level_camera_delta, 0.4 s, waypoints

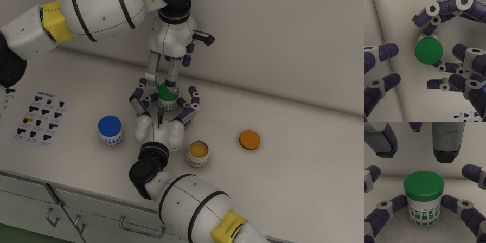R 22 1035 719, 15 20 97, 99 0 -15, 135, tips 30 -87 235, 29 74 234, -29 40 233, -29 -45 235. L 26 935 735, 1 100 -1, -34 0 -94, 89, tips 29 57 234, 29 -58 234, -29 -59 234, -29 58 234. Camera 1110, 6 86 51, 100 -6 0

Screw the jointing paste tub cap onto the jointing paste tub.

R511425423500506500497t500500500i500497500m500496499r500506499 L568448465501470501501t500500501i500500500m500501500r500500500
